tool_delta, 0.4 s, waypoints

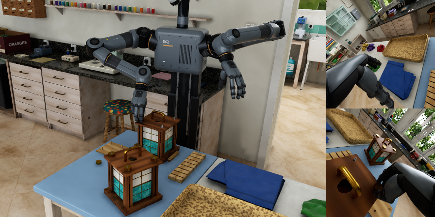R -91 621 1421, -1 100 2, -22 2 -98, 19, tips 18 28 124, 25 66 125, 6 62 123, -14 43 56. L 301 434 1312, -1 100 0, -43 -1 90, 96, tips 17 13 122, 29 -106 123, 6 -107 125, -18 -107 121. Base. Camera 824, 1 37 93, 100 -3 0

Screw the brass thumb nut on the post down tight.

R502500501499501499485t501505499i500497499m500498499r500500500 L500499500t500500500
